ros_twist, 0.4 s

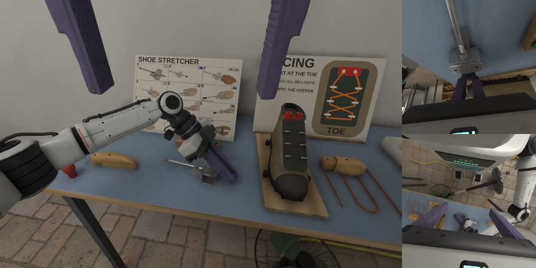R 303 34 377, 0 0 -100, 0 100 0, 128. L 518 -51 30, -17 -66 -73, 97 -25 0, 15. Base. Head 4 36. Camera 157 7 426, 81 6 -58, 8 -100 0

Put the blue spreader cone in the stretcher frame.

right_twist: {linear: {x: 0.000, y: 0.000, z: 0.000}, angular: {x: 0.00, y: 0.00, z: 0.00}}
right_gripper: {position: 0.128}
left_twist: {linear: {x: 0.001, y: 0.005, z: 0.000}, angular: {x: 0.41, y: -0.12, z: 0.00}}
left_gripper: {position: 0.000}
cmd_vel: {linear: {x: 0.000, y: 0.000}, angular: {z: 0.000}}
head: {pan: 0.00, tilt: 0.00}
